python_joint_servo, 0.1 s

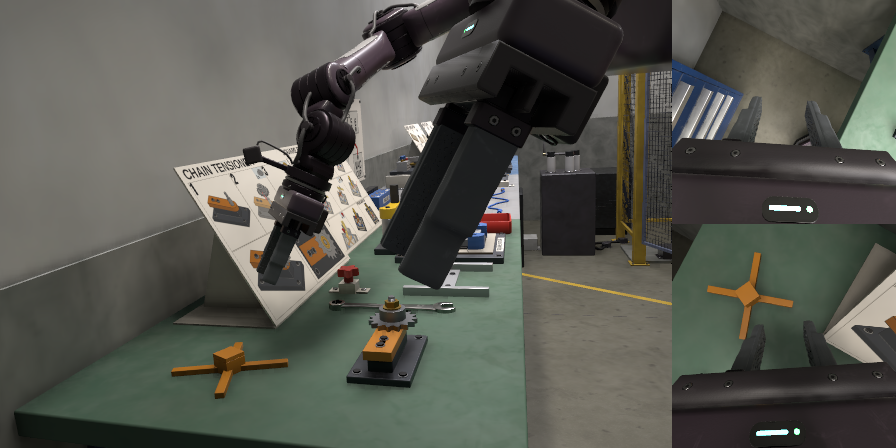R joints 72 48 -100 104 -44 -35 -60, 529 -151 114, 48 10 -87, 21 -98 1, 42. L joints -4 127 -24 137 -23 -13 -48, 413 351 253, 50 0 -87, 0 -100 0, 48. Torso joints 878. Base. Camera 468 627 319, -5 -98 -18, -99 7 -8
right.servo_j([1.257, 0.837, -1.737, 1.823, -0.775, -0.616, -1.044])
right.gripper.move(0.042)
left.servo_j([-0.067, 2.211, -0.411, 2.392, -0.409, -0.230, -0.835])
left.gripper.move(0.048)
torso.move(0.878)
base.move(0.000, 0.000, 0.000)

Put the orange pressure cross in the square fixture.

right.servo_j([1.287, 0.763, -1.768, 1.706, -0.667, -0.446, -1.324])
right.gripper.move(0.044)
left.servo_j([-0.066, 2.212, -0.411, 2.393, -0.409, -0.229, -0.835])
